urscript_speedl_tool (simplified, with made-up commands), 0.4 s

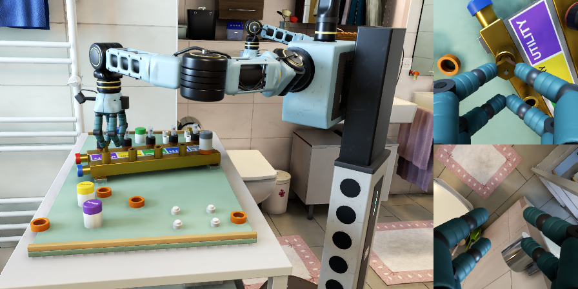R 151 244 1655, 0 100 0, -57 0 -82, 34, tips 18 -25 131, 19 25 131, -19 25 131, -19 -24 131. L -265 316 962, 0 100 0, 13 0 99, 13, tips 19 15 130, 19 -14 131, -19 -6 128, -19 7 128. Base. Camera 432, 1 31 95, 100 -4 0

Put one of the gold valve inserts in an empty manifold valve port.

right: speedl(in_tool([0.000, 0.000, 0.000, 0.00, 0.00, 0.00]), a=5)
right: rq_move(179)
right: set_thumb([0.000, 0.000, 0.000])
right: set_index([0.000, 0.000, 0.000])
right: set_middle([0.000, 0.000, 0.000])
right: set_ring([0.000, 0.000, 0.000])
left: speedl(in_tool([0.000, 0.000, 0.029, 0.00, 0.00, 0.00]), a=5)
left: rq_move(255)
left: set_thumb([0.000, 0.000, 0.000])
left: set_index([0.000, 0.000, 0.000])
left: set_middle([0.000, 0.000, 0.000])
left: set_ring([0.000, 0.000, 0.000])
set_base([0.000, 0.000, 0.000])
